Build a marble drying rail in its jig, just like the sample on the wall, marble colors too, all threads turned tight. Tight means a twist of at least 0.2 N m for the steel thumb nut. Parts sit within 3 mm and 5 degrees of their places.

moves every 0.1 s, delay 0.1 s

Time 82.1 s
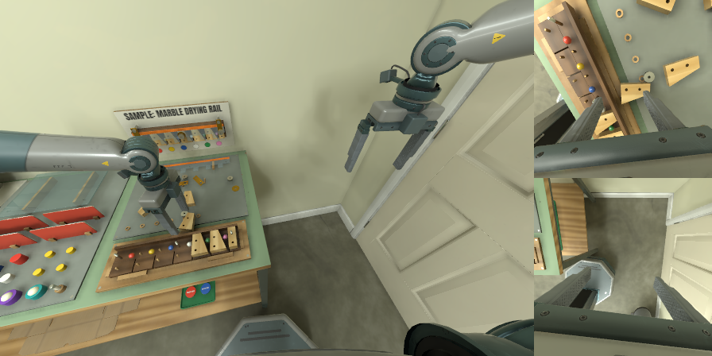C546 R574582342500600500600500508128e631484286 L428635334502600492507508599082e360539298

L499511507500504500500
hold
hold
hold
hold
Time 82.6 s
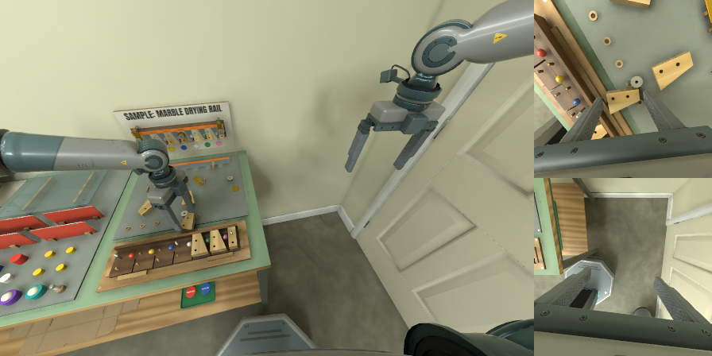C546 R574581342500600500600500508128e631484286 L428639337502600491513509599082e361540300

hold
hold
L501499499
hold
hold
hold
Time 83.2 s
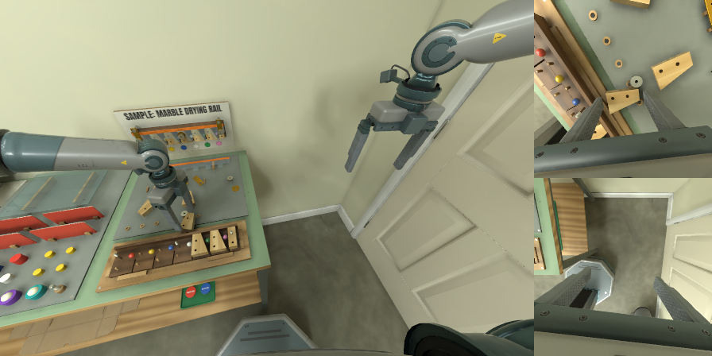C546 R574581342500600500600500508128e631484286 L428639337502600491513509599082e361540300

L500506498
L500511497
L500512497
L500508499
L500504499501500500500
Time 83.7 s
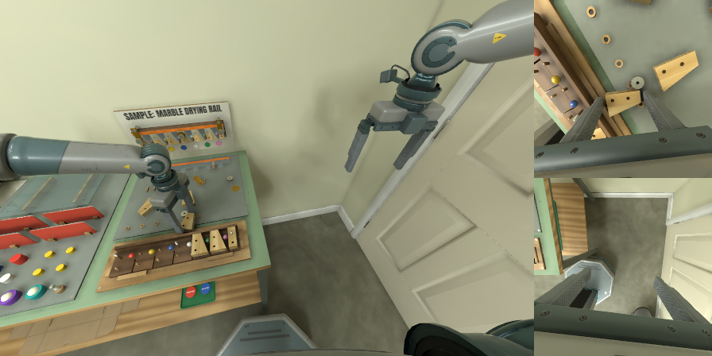C546 R574581342500600500600500508128e631484285 L428643337502600491513509599082e361542300

hold
hold
hold
hold
L500499499500500500460
L500499499500500500460
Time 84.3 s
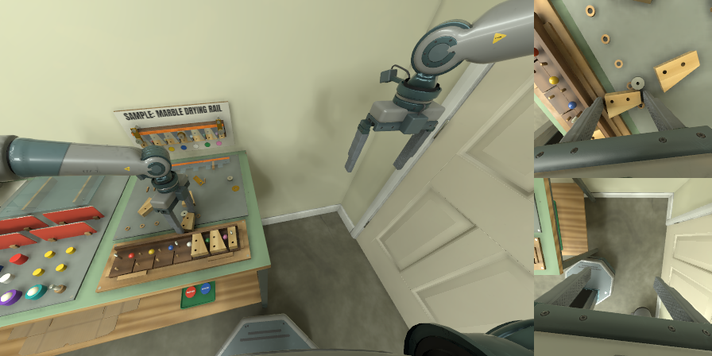C546 R574581342500600500600500508128e631484285 L428644337502600492513508599069e361543300

L500499499500500500460
L500499499500500500490
L500494499500500500490
L500484499500500500490
L501470492501497500500e497482493
L502457480502493500500
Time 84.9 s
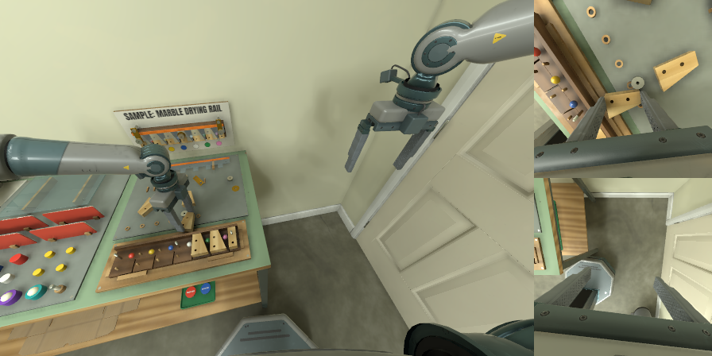C546 R574581342500600500600500508128e631484285 L428640336502600491513508599069e360540299

L503459462503486501500
L504474444504480502500
L505492440504478502500
L504502447504480502500e490503487
L503504464502486501500
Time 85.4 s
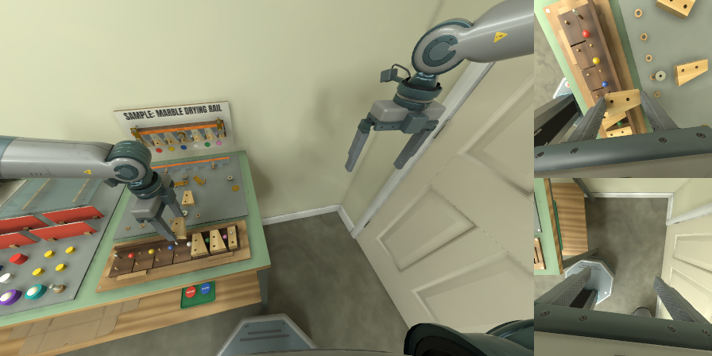C546 R574581342500600500600500508128e631484286 L430628317501600499487501599069e353535289

L501503482
L501501494
hold
hold
hold
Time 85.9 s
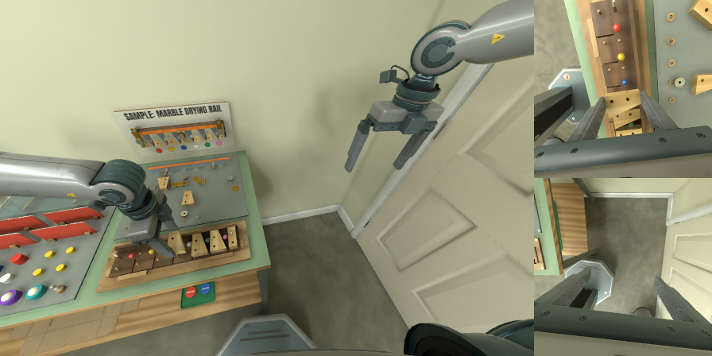C546 R574582342500600500600500508128e631484286 L430630311500600500478500598069e353536288

L500503498
L500508499501500501500
L500513499
L500514499
L500510499
L500505499
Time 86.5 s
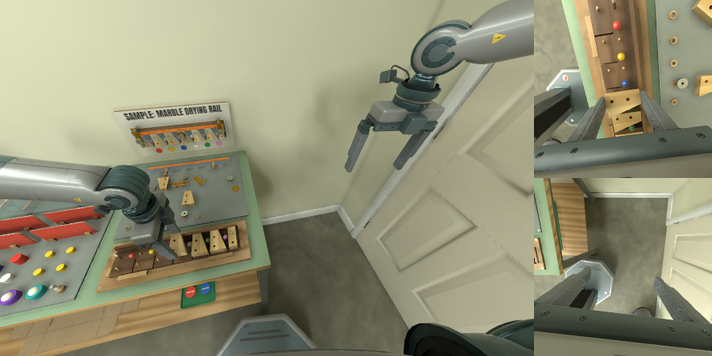C546 R574582342500600500600500508128e631484286 L430634310499600501478499598069e353539290

hold
hold
hold
L500502499
L500505499
L500508499
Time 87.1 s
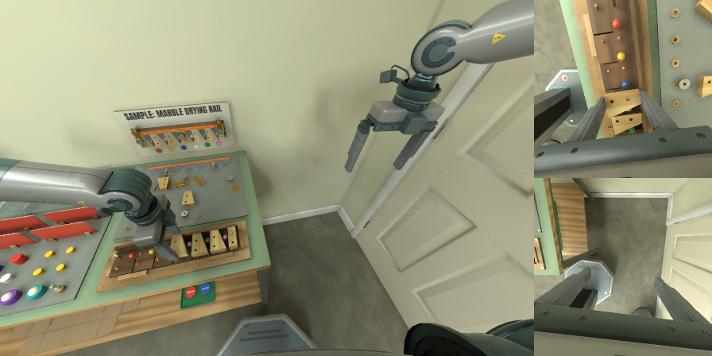C546 R574582342500600500600500508128e631484286 L430636311499600501478499598069e353540290

L500508499
L500506499
L500502499
hold
hold
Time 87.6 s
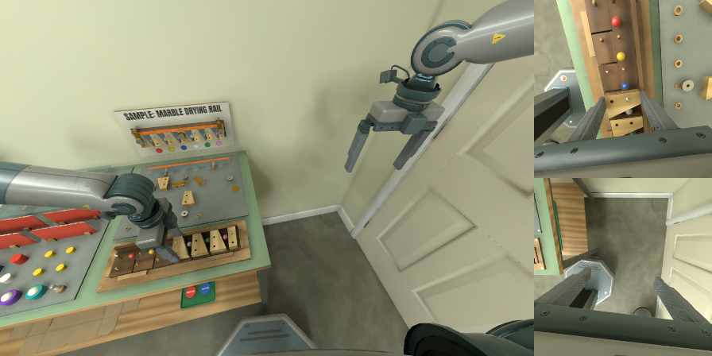C546 R574582342500600500600500508128e631484286 L430639311499600501478499598069e353542291

L500499499500500500513
hold
hold
hold
L500494499
L500484499e499488497
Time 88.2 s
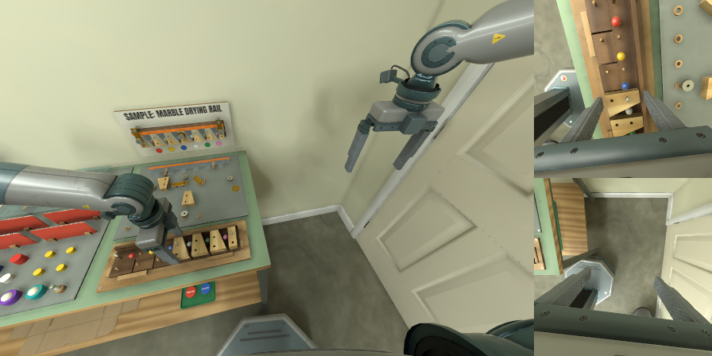C546 R574582342500600500600500508128e631484286 L430638310500600501478499598082e353542290

L499477505e499483496
L497478514e501484498
L494486529500501500500e503490502
L491496543e507495508
L489503553500502500500e510500513
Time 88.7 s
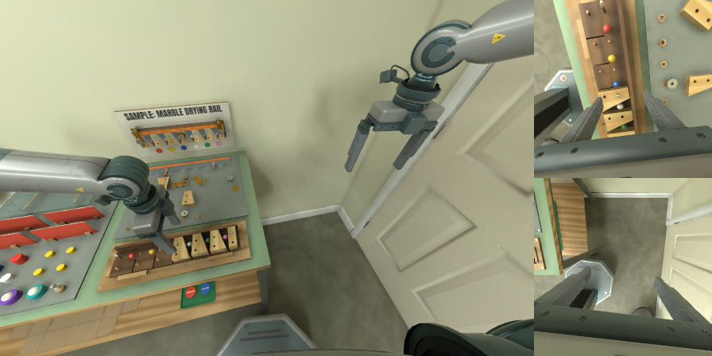C546 R574582342500600500600500508128e631484286 L428631320500600501479499598082e354536290

L488507557500502500500e511502516
L488507558e514504519
L488507558501502500500e515504520
L488508558501502500500e516506521
L488508558501502500500e518507523
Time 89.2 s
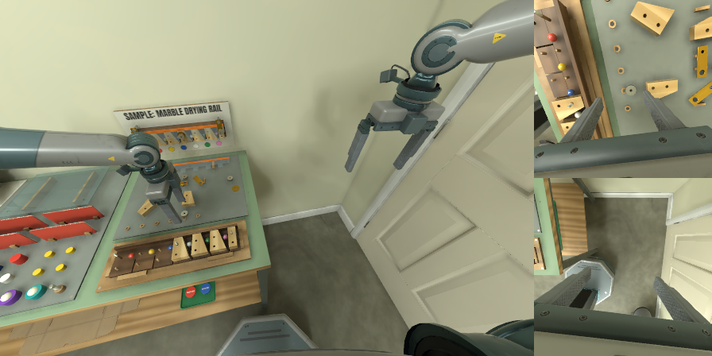C546 R574581342500600500600500508128e631484285 L422635349500600499482501598082e360537298

L489511552501502500500
L491515542
L494516528
L497510514
hold
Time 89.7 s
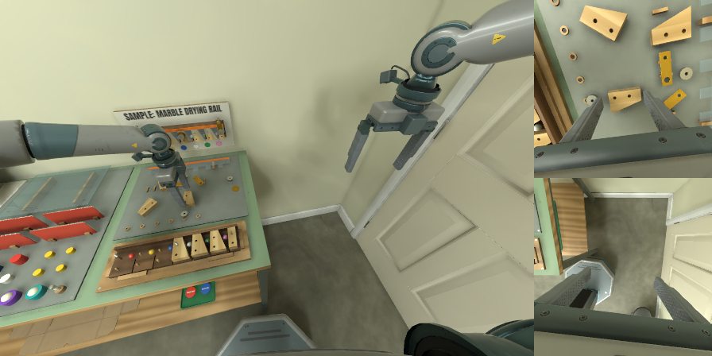C546 R574582341500600500600500508128e631484285 L419641364500600500484500599082e366542305

hold
L500499498
hold
L500502499
L500506498
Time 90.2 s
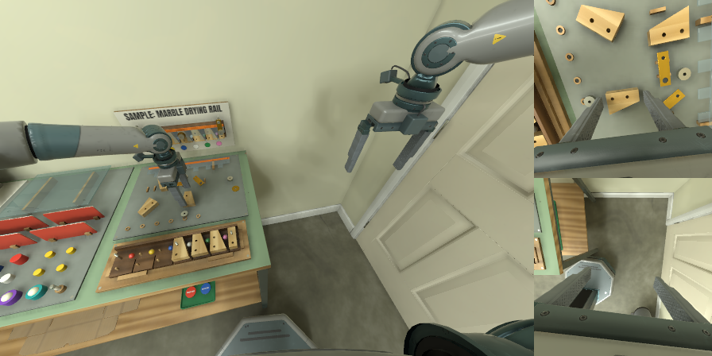C546 R574582342500600500600500508128e631484285 L419641364500600500484500599082e366542305

L500508498
L500508498
L500505499
hold
L500500499
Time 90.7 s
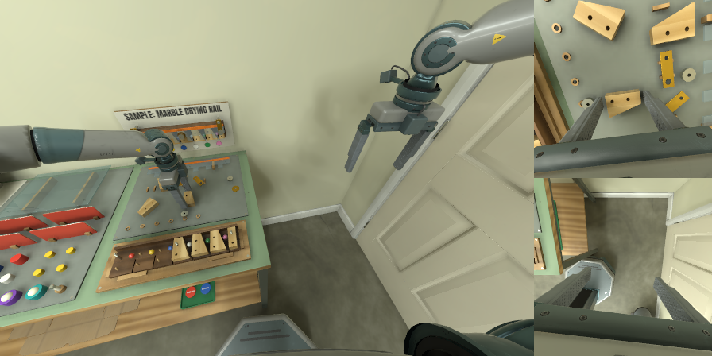C546 R574582342500600500600500508128e631484285 L419644364500600500484500599082e366544306

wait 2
L500499499500500500460
L500499499500500500460
L500499499500500500460
L500499499500500500490
L500493499500500500490
L500482499500500500490
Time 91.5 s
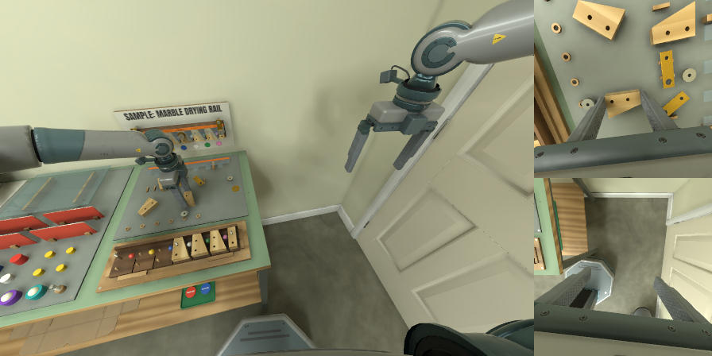C546 R574582342500600500600500508128e631484285 L419644364500600500484500599069e366544306

L500473493
L499471482e491483488
L498476467500499500500
L497482452
L497486442500498500500
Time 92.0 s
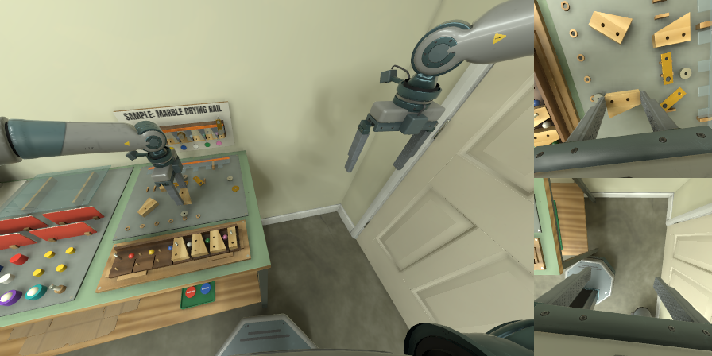C546 R574582341500600500600500508128e631484285 L418633354500600501483499599069e360537298

L496488437499498500500e476496467
L496489437499498500500e476496465
L497489437499498500500e478498465
L497490436499498500500e478501463
L497491436499498500500e481503464
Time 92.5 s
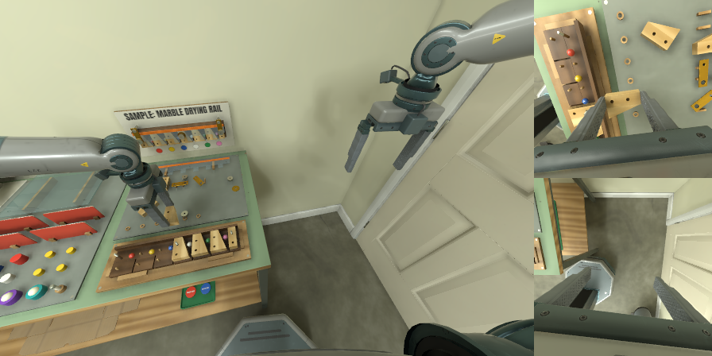C546 R574582342500600500600500508128e631484286 L417629329500600502480498598069e348536281

L497497442
L497504453498499500500
L498512469498499500500
L499517484
L500515494
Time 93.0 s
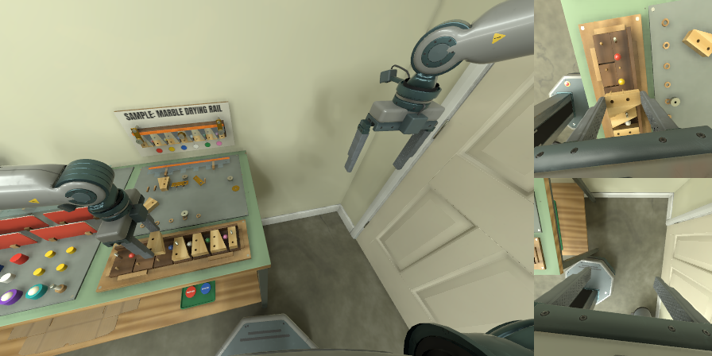C546 R574581342500600500600500508128e631484286 L416630308500600500478500598069e343540271

L501509498
hold
hold
hold
hold
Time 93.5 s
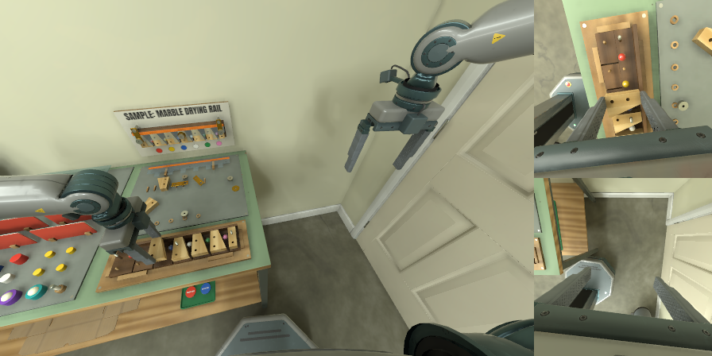C546 R574581342500600500600500508128e631484286 L416633307500600500478500598069e343541271

L500505500
L501511500
L501513500501499500500
L501511499
L500507499
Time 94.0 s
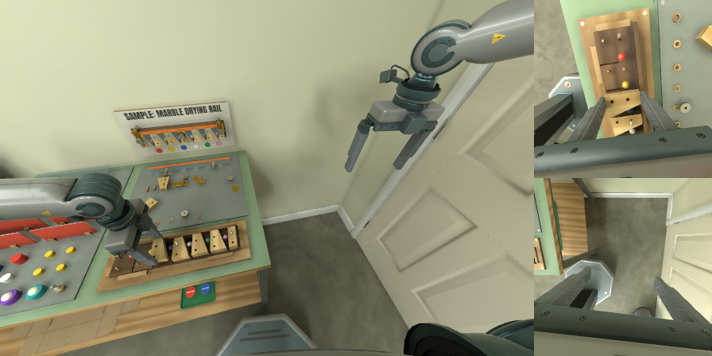C546 R574582342500600500600500508128e631484286 L416638307500600500478499597069e344543272

Le502498503
hold
hold
hold
L500499499500500500513
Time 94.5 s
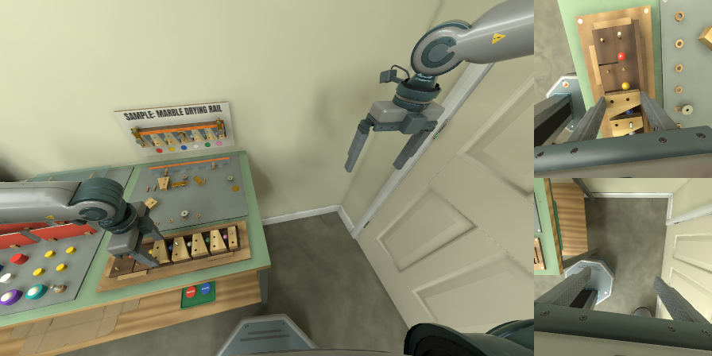C546 R574582342500600500600500508128e631484286 L416639307500600501477499597069e344543273

hold
hold
hold
L501498499
L500489499
L499480500501497500500
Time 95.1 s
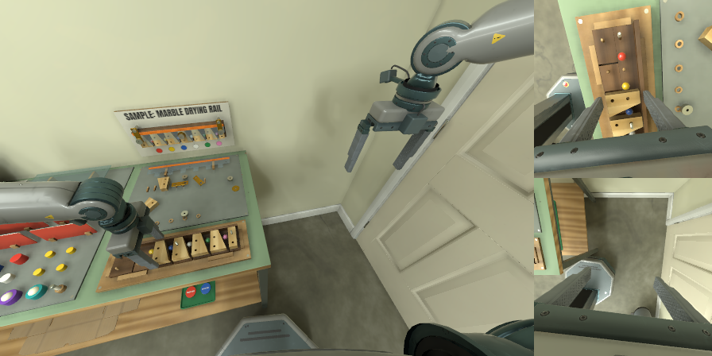C546 R574582342500600500600500508128e631484286 L416638307500600501477499597082e344542272

L495477506501481500500
L490481514500462500500
L482489526499450500500e499496498
L476497534500446500500e501497501
L472501539500446500500e501498502
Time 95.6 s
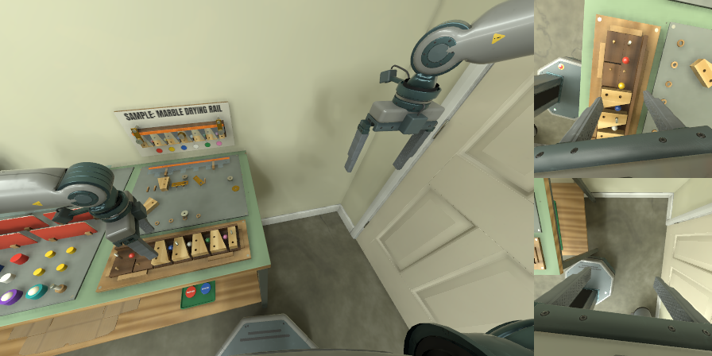C546 R574582342500600500600500508128e631484286 L411631314500600501435499576082e343541270

L472503540500446500500e502501505
L472504540500446500500e503501508
L472506540501446500500e505502512
L472508540501446501500e506503515
L472508540501446501500e506502515
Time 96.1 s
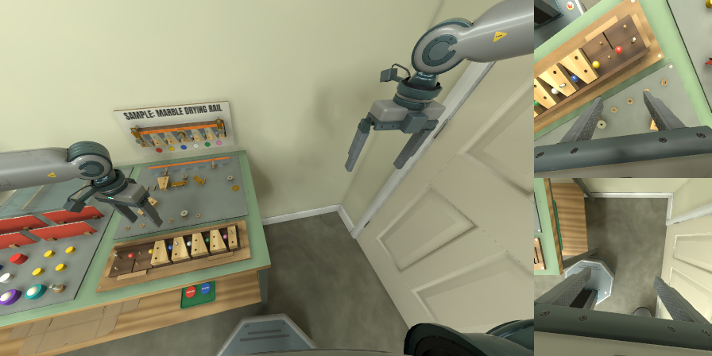C546 R574581342500600500600500508128e631484286 L397633334500600500400500491082e344541273

L472509540501446500500e509503519
L473508539501446500500e509503519
L477512532501446500500e508505517
L483516524501449501500e508507517
L490513514501465501500e506505512
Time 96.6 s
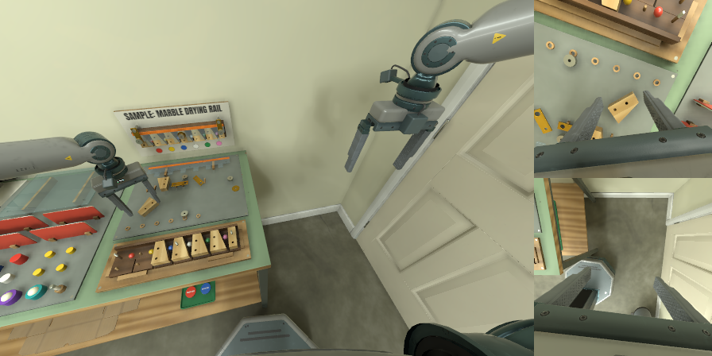C546 R574582342500600500600500508128e631484286 L386639351500600500442500419082e347543280

hold
hold
hold
hold
L501504499
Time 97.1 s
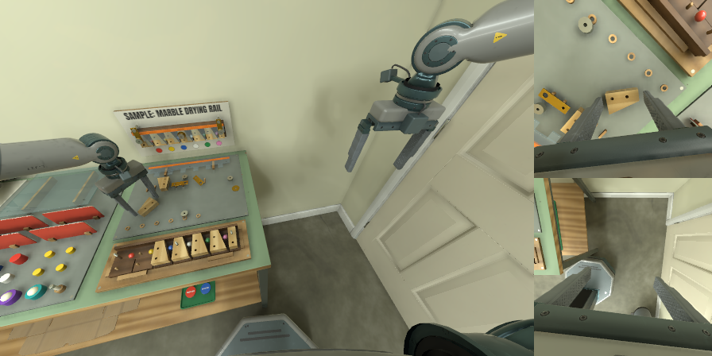C546 R574581342500600500600500508128e631484286 L384640352500600500454500411082e348543281

L501508499
L501509499
L501507499
hold
hold
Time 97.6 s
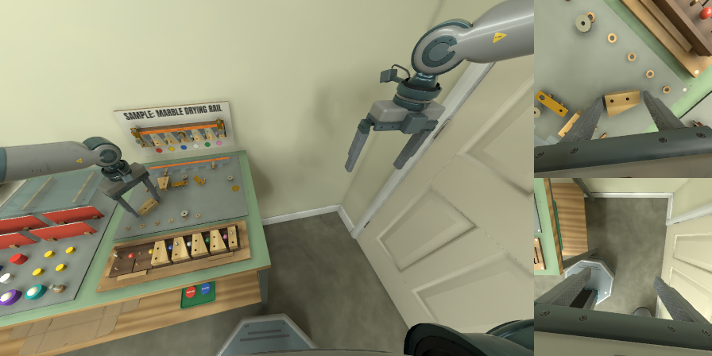C546 R574581342500600500600500508128e631484285 L385644352500600500454500411082e348544282

hold
L500499499500500500460
L500499499500500500460
L500499499500500500460
L500499500500500500490
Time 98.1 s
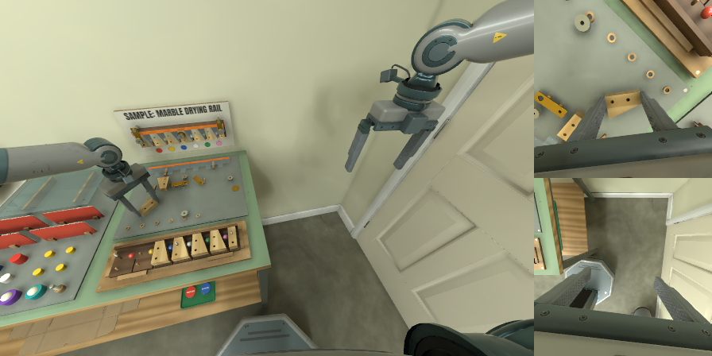C546 R574581342500600500600500508128e631484286 L385644352500600500454500411069e348544282

L500497500500500500490
L501487499500500500490
L501477497500503500500
L501472490500519500500
L502474481500538500500
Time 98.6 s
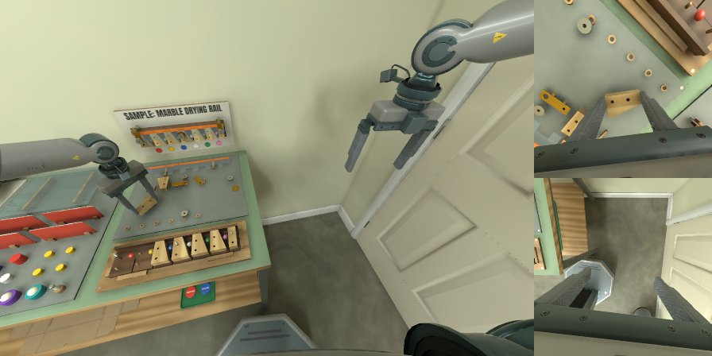C546 R574581342500600500600500508128e631484285 L385638351500600500447500415069e347542280

L502479469500550500500e489494476
L502484459500554500500e487497470
L503487454500554500500e485501464
L503488453500554500500e486504463
L503488453499554500500e487506463
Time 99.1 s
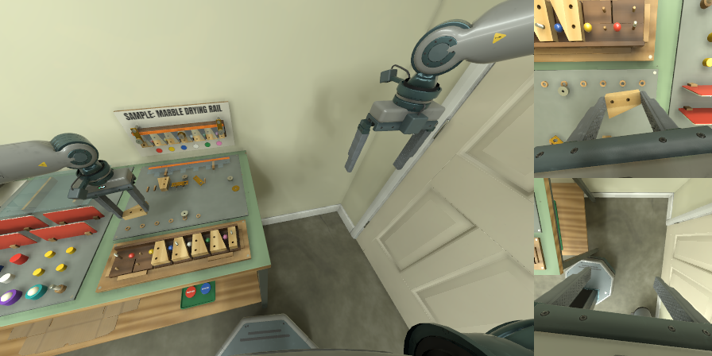C546 R574581342500600500600500508128e631484286 L386631334500600501402500482069e341542264

L503489453499554500500e489507463
L503491452499555500500e490508462
L503493452499555500500e491510461
L503495452499554500500e493512462
L503497454499554500500e494513462
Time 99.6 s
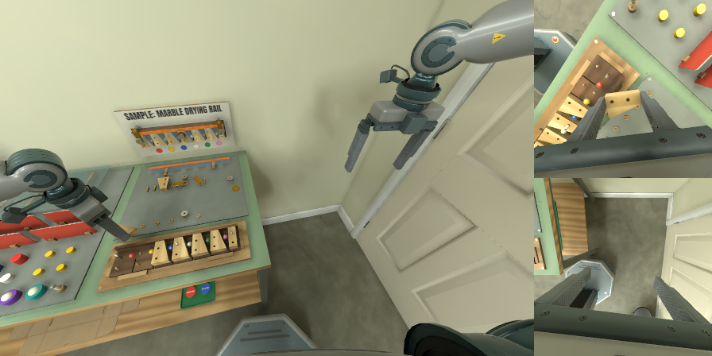C546 R574581342500600500600500508128e631484286 L387627311500600501429499570069e336547245

L503503461499554500500
L503508470499551500500
L502507482499535500500
L501503492500517500500
L500500498500505500500
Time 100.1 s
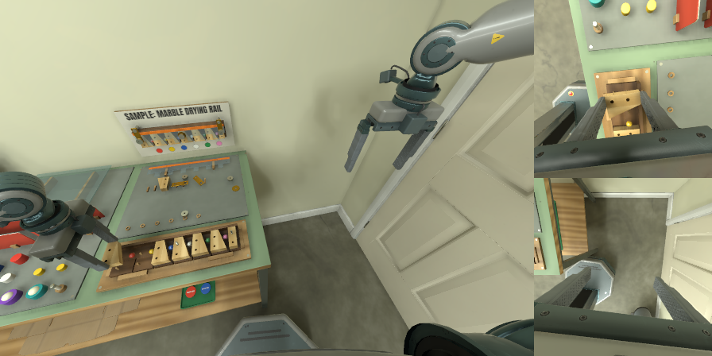C546 R574582342500600500600500508128e631484286 L388629301501600500478500598069e335551235

hold
hold
L501503499
L501508499
L501512499
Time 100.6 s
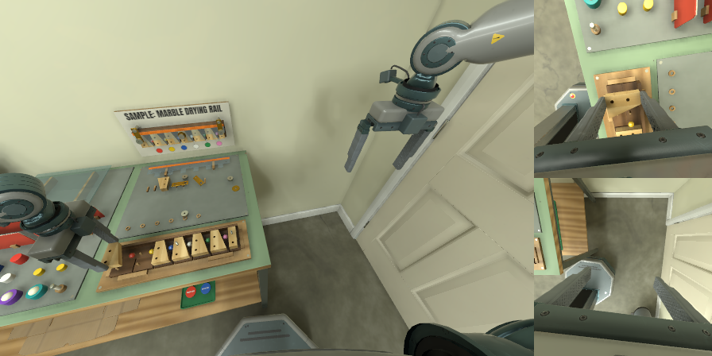C546 R574582342500600500600500508128e631484286 L388631301501600500478500598069e335551235

L501514499
L501510499
hold
hold
hold
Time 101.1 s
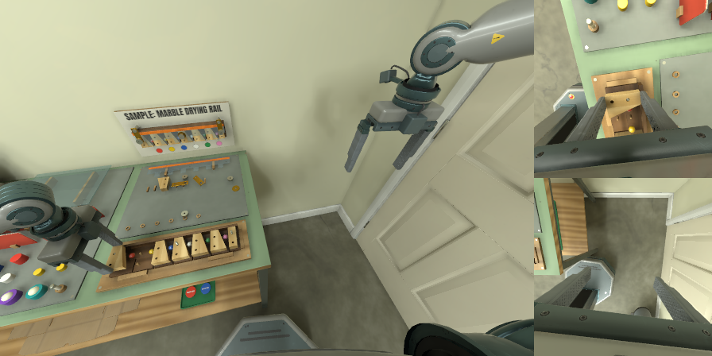C546 R574582342500600500600500508128e631484286 L388635301501600500478500598069e335551236

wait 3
L501498500
hold
hold
L501499499
hold
hold
L501502499
L501505499
L501508499
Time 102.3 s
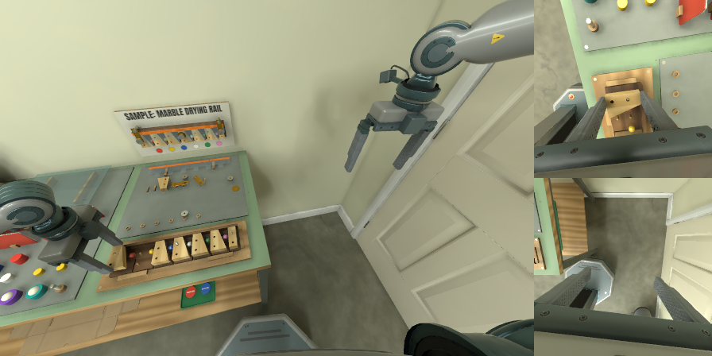C546 R574582342500600500600500508128e631484286 L388635301500600500478500598069e335551237

L501509499
L501506499
hold
L501500499
hold
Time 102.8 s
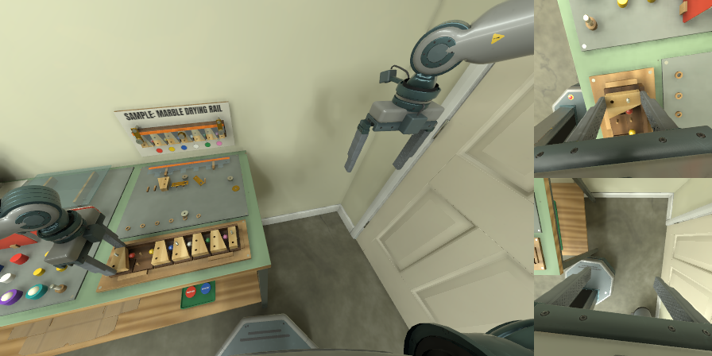C546 R574582342500600500600500508128e631484286 L388639301500600500478500598069e335552237

hold
L501499499500500500510
L501499499500500500508
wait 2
L500497499
L500488499
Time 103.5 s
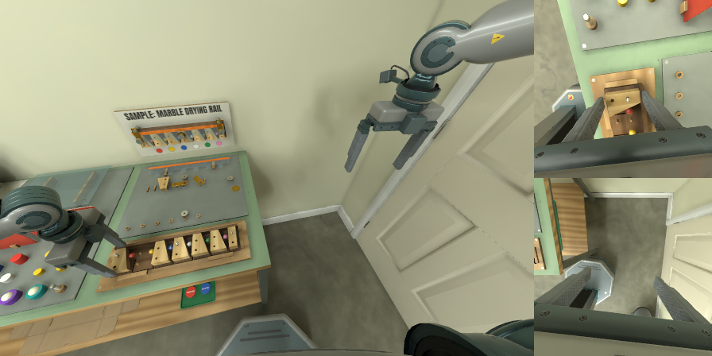C546 R574582342500600500600500508128e631484286 L388638301500600500478500598077e335552237

L501479501500497500500
L501477511500478500500
L501481524500458500500
L501490541500444500500e506486542
L501498555500440500500e510482556
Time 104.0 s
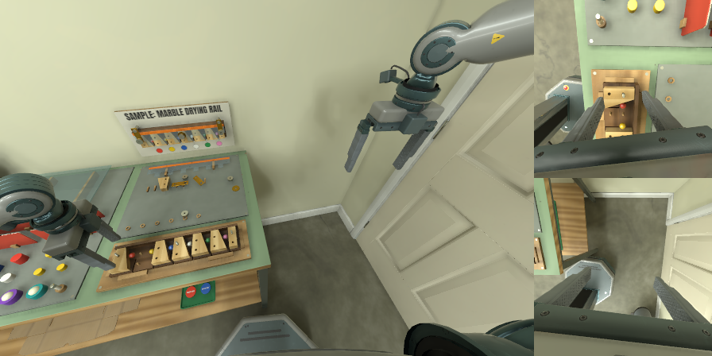C546 R574581342500600500600500508128e631484287 L388631307501600500447500585077e336549244

L501503562500439500500e514482562
L501504564500438501500
L501504564501438501500
L501504564501439501500
L501505564501439500500e524495555
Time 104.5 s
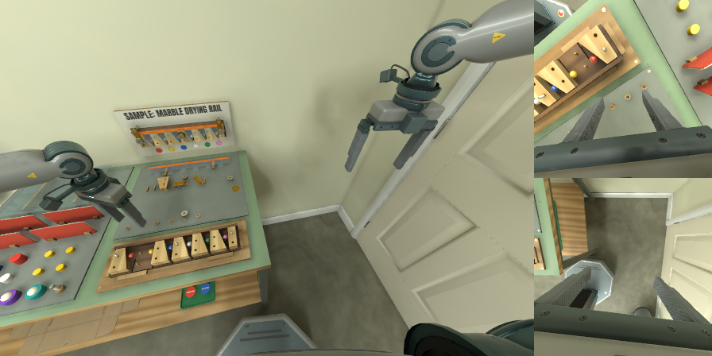C546 R574581342500600500600500508128e631484286 L388632335500600499400500504077e343542270

L501505564501439500500e526496553
L500505565501439501500e529497552
L500505565501439501500
L501505564501439501500
L501506562501438501500
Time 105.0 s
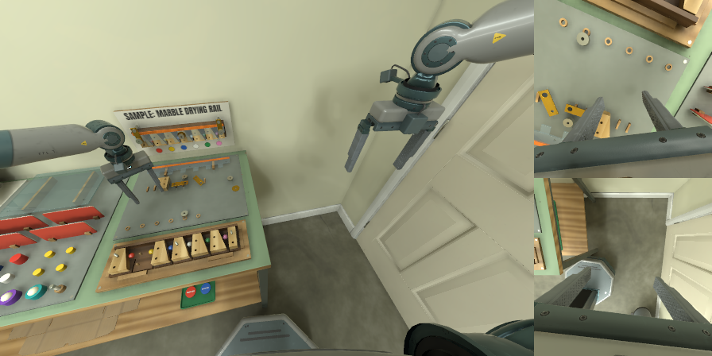C546 R574581342500600500600500508128e631484285 L388635368500600499449499414077e356542294

L501511552501438501500
L500515540501442501500e530509533
L499512522501461501500e519507520
L499506509501481501500
hold
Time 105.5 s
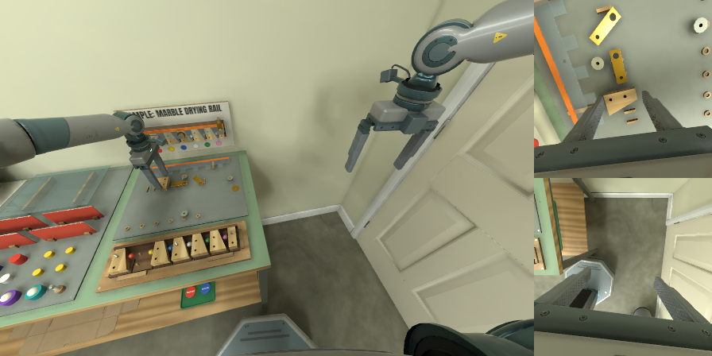C546 R574581341500600500600500508128e631484285 L388640384500600499520499402077e367545306

hold
hold
hold
hold
hold
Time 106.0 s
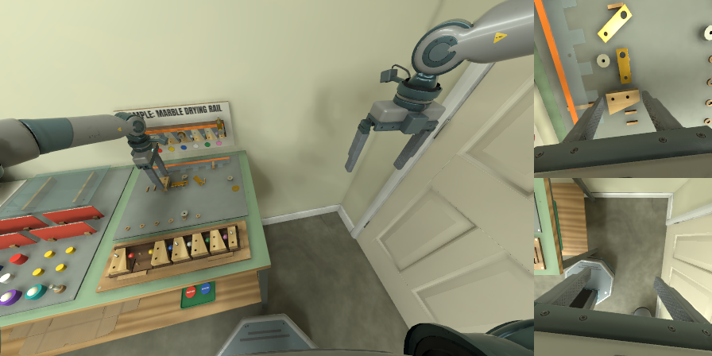C546 R574581342500600500600500508128e631484285 L388640385500600499521499402077e367545307

L499499498
hold
hold
hold
L501503499
L501507499501500500500
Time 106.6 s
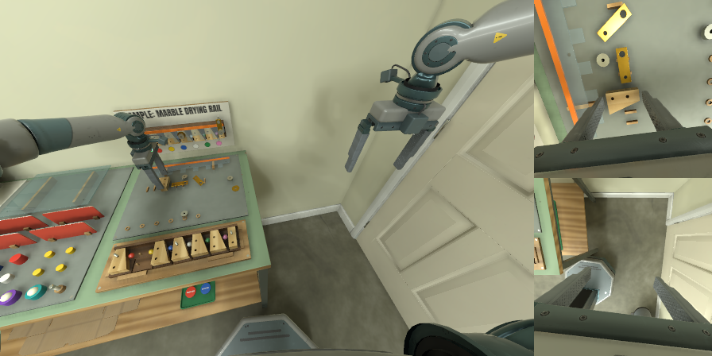C546 R574581342500600500600500508128e631484285 L388641384500600499521499402077e367545307

L501509499
L500507499
L500504499
hold
hold
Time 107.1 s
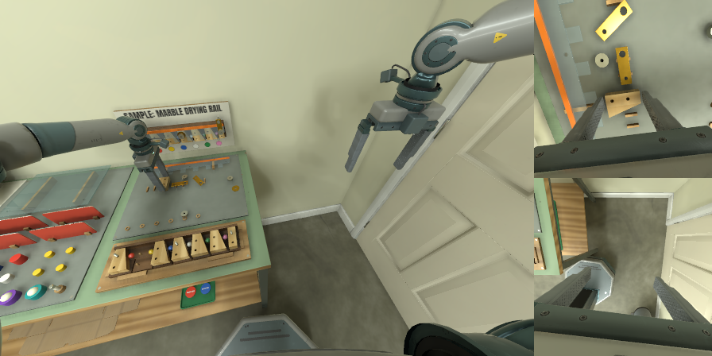C546 R574581342500600500600500508128e631484285 L388644384500600500521500402077e367547307

hold
L501499498500500500460
L501499498500500500460
L500499499500500500460
L500499499500500500490
L500492499500500500490
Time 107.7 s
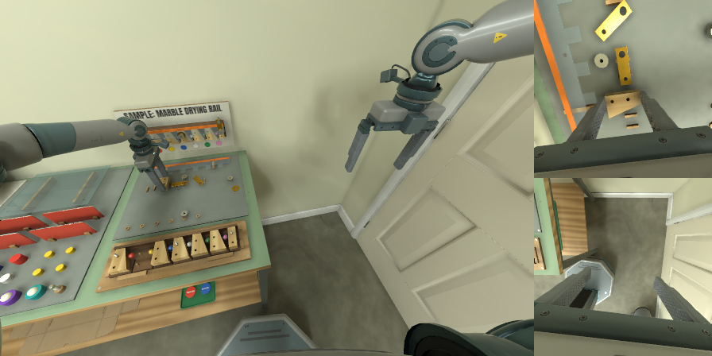C546 R574581342500600500600500508128e631484285 L388644384500600500521500402069e367547307

L500481499500500500490
L501473494500512500500
L503472482500533500500
L506477466500550500500
L508484451500559500500e473489467
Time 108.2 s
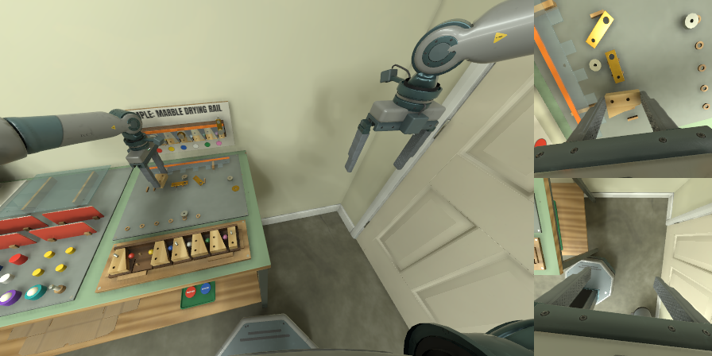C546 R574581341500600500600500508128e631484285 L389634377500600501478500402069e362542301

L510489441500561500500
L511492437499561499500
L511493435499561500500
L511493436499561500500e477500462
L512493435499561500500e478500460
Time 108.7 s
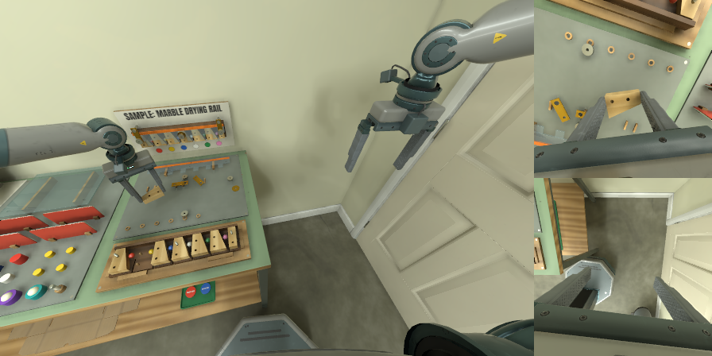C546 R574582342500600500600500508128e631484286 L394631349500600501407500464069e349541282

L512492435499561500500e482501463
L511493435499561500500e483503462
L511492435499561500500
L511493435498561500500
L512493436498561500500
